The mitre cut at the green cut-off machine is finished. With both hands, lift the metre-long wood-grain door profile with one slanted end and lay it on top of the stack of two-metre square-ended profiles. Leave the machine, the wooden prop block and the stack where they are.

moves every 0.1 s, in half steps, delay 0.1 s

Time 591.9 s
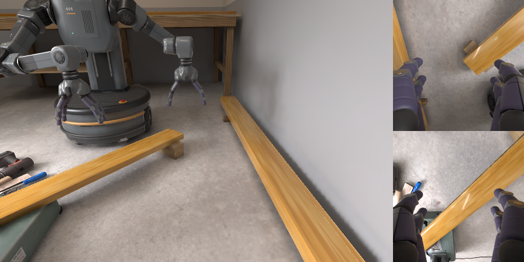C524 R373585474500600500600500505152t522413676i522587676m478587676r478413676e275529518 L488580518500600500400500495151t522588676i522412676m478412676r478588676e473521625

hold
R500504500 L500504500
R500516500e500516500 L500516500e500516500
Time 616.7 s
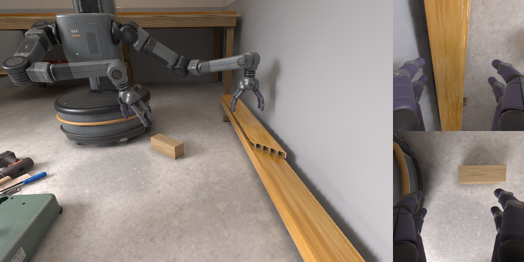C524 R422603522520595522576499435152t522412676i522588676m478588676r478412676e300537506 L573600549500600500400500495145t522582676i522418676m478418676r478582676e479549601

hold
hold
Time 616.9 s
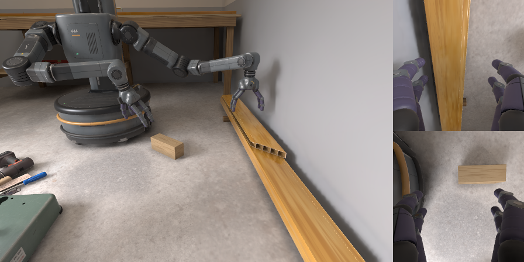C524 R422603522520595522576499435152t522412676i522588676m478588676r478412676e300537506 L573600549500600500400500495145t522582676i522418676m478418676r478582676e479549601

hold
hold
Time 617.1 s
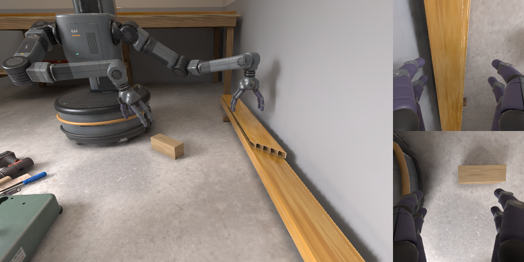C524 R422603522520595522576499435152t522412676i522588676m478588676r478412676e300537506 L573600549500600500400500495145t522582676i522418676m478418676r478582676e479549601

done
